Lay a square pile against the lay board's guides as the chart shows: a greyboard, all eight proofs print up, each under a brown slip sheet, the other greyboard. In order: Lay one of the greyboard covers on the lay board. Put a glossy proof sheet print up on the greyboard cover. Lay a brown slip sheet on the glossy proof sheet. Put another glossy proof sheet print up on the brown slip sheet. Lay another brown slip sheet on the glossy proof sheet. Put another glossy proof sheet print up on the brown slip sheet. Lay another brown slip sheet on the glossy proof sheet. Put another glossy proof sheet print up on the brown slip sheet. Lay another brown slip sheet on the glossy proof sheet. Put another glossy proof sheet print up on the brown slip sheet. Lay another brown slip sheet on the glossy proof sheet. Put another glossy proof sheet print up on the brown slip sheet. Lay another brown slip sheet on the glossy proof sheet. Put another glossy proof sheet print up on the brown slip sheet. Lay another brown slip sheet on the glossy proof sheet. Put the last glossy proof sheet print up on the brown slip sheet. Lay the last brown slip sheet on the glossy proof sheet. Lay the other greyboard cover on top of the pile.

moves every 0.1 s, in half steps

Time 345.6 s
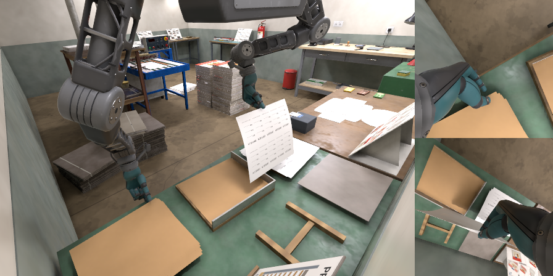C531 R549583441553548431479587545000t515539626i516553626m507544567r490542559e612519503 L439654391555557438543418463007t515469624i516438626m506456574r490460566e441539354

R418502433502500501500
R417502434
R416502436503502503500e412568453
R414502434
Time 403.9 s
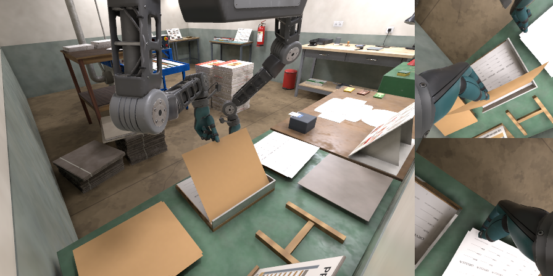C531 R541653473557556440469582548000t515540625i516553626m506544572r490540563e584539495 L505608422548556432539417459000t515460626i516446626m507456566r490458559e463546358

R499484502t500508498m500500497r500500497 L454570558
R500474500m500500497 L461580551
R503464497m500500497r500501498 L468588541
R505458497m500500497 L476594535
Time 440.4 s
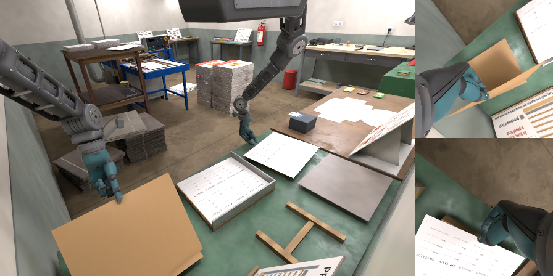C531 R559653492560556443467582547007t515531625i516562626m507544574r490540566e591533501 L441603347553549431537413466000t515460625i517447626m506456567r490459559e412483325

R529502524 L570436472495500496500
R515500513 L578444502498502499500
L590456530498504499500
L592472552
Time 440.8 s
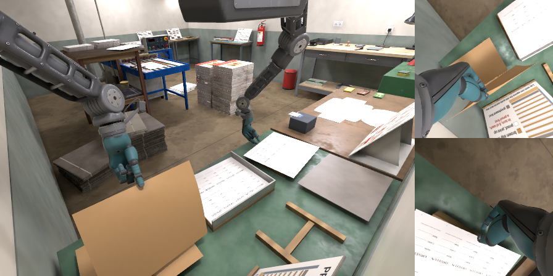C531 R562653494560556443467582546007t515531625i516562626m507544574r490540566e593532502 L458592350553548430535413467000t515460625i517447626m506456567r490458559e407475329

L589486565500504500500
L586494571
L584500574501502498500
L580500579501502498500
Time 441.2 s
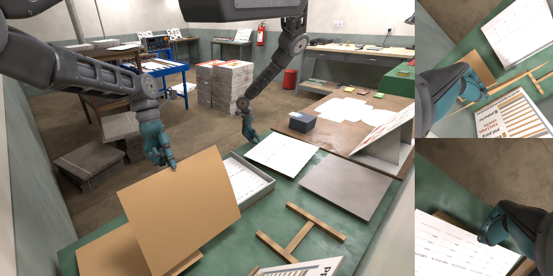C531 R562653494560556443467582547007t515531625i516562626m507544574r490540566e593532502 L477591366552549429535413465000t515460625i517447626m506456567r490458559e425498319

L579500583502502501500
L575500585502502501500
L572502585502502501500
L567502589502502501500
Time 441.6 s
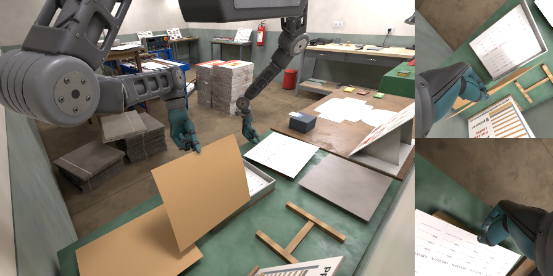C531 R562653494560556443467582547007t515531625i516562626m507544574r490540566e593532502 L493591385550550429535414464000t515460625i517447626m506456567r490458559e444522325

L564504592502502501500
L556504590504500501500
L546502582
L532502562502500501500
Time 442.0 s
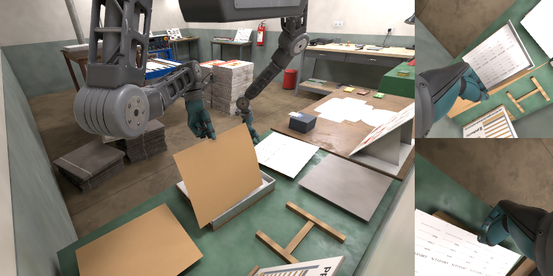C531 R562653494560556443467582547007t515531625i516562626m507544574r490540566e593532502 L504592403549552430536415462000t515460625i517447626m506456567r490458559e457538341

L520502542
L509502520
hold
L502500501
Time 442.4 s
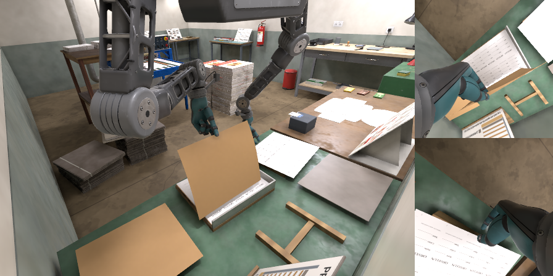C531 R562653494560556443467582547007t515531625i516562626m507544574r490540566e593532502 L505592407549552430536415462000t515460625i517447626m506456567r490458559e460541346

hold
hold
hold
hold
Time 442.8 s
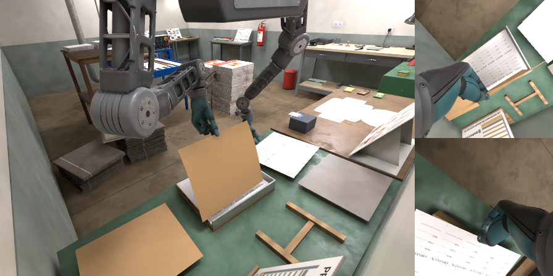C531 R562653494560556443467582547007t515531625i516562626m507544574r490540566e593532502 L506592408549552430536415462000t515460625i517447626m506456567r490458559e460542346

hold
hold
hold
hold
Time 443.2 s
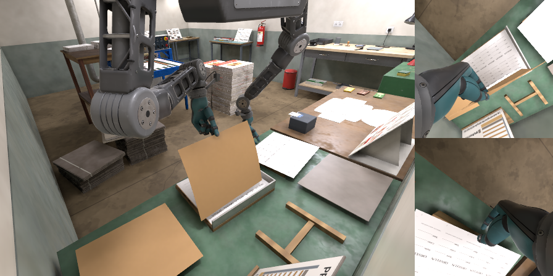C531 R562653494560556443467582547007t515531625i516562626m507544574r490540566e593532502 L506592408549552430536415462000t515460625i517447626m506456567r490458559e460541346

hold
hold
hold
hold
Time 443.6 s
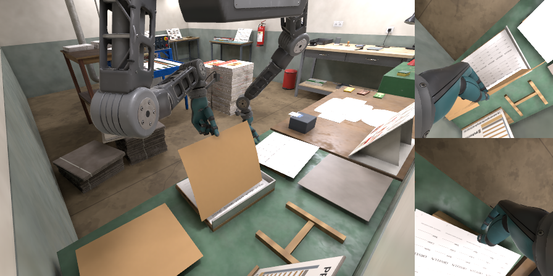C531 R562653494560556443467582547007t515531625i516562626m507544574r490540566e593532502 L506592407549552430536415462000t515460625i517447626m506456567r490458559e460541346

hold
hold
hold
hold
